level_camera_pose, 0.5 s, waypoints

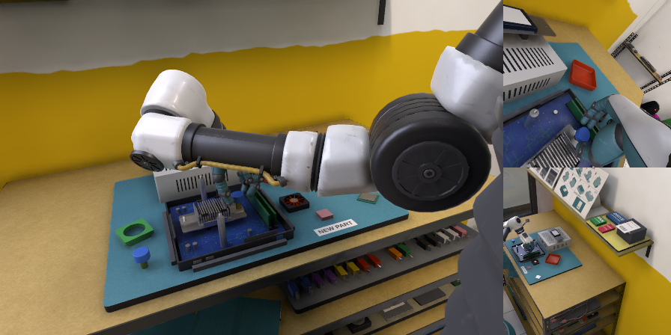R -45 288 509, 0 100 0, 74 0 67, 30, tips 13 25 124, 23 69 125, 6 69 126, -10 40 66, -21 39 60. Base. Camera 356, -3 42 91, 100 7 0
R489572377500600500574500567030t500500500i500500500m500500500r500500500l500500500 B500500500

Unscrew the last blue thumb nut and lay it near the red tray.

R489572377500600501574499567004t502506500i500491500m500490500l500499499
